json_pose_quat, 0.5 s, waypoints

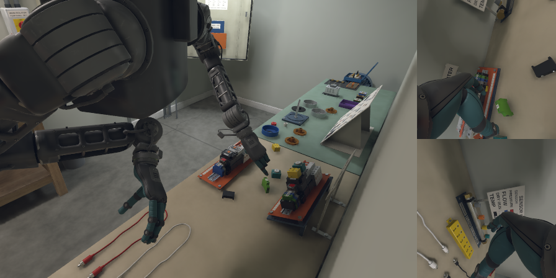R 34 -193 214, -34 -61 -72, 89 -44 -4, 96, tips 15 -12 123, 21 106 124, 4 106 125, -13 107 122. L 315 255 109, 42 26 -87, -52 85 0, 49, tips 15 -3 124, 15 -91 125, 6 -43 74, -10 -40 66. Base. Camera 284 -536 687, -19 84 -51, 97 24 2
{"right": {"position": [0.034, -0.193, 0.214], "rotation": [0.181, 0.783, 0.495, -0.330], "gripper": 0.096, "thumb": [0.015, -0.012, 0.123], "index": [0.021, 0.106, 0.124], "middle": [0.004, 0.106, 0.125], "ring": [-0.013, 0.107, 0.122]}, "left": {"position": [0.315, 0.255, 0.109], "rotation": [0.243, -0.261, 0.932, 0.070], "gripper": 0.049, "thumb": [0.015, -0.003, 0.124], "index": [0.015, -0.091, 0.125], "middle": [0.006, -0.043, 0.074], "ring": [-0.010, -0.040, 0.066]}, "base": [0.000, 0.000, 0.000]}

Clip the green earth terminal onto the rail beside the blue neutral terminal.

{"right": {"position": [0.034, -0.193, 0.213], "rotation": [0.181, 0.783, 0.494, -0.330]}, "left": {"position": [0.348, 0.253, 0.083], "rotation": [0.213, -0.193, 0.957, 0.041], "index": [0.015, -0.090, 0.125], "middle": [0.007, -0.043, 0.074], "ring": [-0.010, -0.040, 0.065]}}
